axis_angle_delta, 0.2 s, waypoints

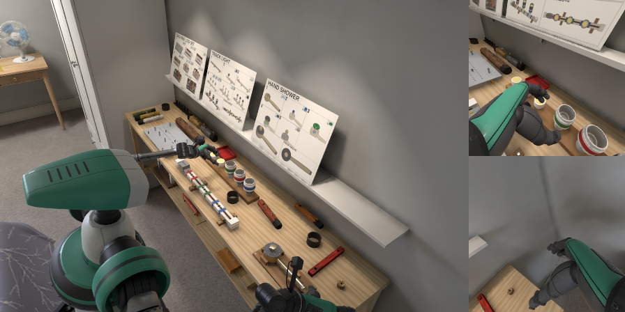R 499 -501 269, 72 25 -64, 34 -94 1, 96, tips 15 -12 123, 21 106 124, 4 106 125, -13 107 122, -28 104 102. L 652 389 152, 63 -37 -68, -52 -85 -1, 69, tips 15 -5 124, 24 -89 126, 6 -89 125, -10 -40 66, -22 -39 60. Base. Camera 9 -760 1096, 45 68 -58, 84 -54 1

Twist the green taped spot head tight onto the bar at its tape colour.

right position: 0.0 0.0 0.0; thumb: 0.0 0.0 0.0; index: 0.0 0.0 0.0; middle: 0.0 0.0 0.0; ring: 0.0 0.0 0.0; little: 0.0 0.0 0.0
left position: 1.6 0.0 -1.2; rotation: -0.45 -0.23 0.86 2.6; gripper: 6.9; thumb: 0.0 0.0 0.0; index: 0.0 0.0 0.0; middle: 0.0 0.0 0.0; ring: 0.0 0.0 0.0; little: 0.0 0.0 0.0
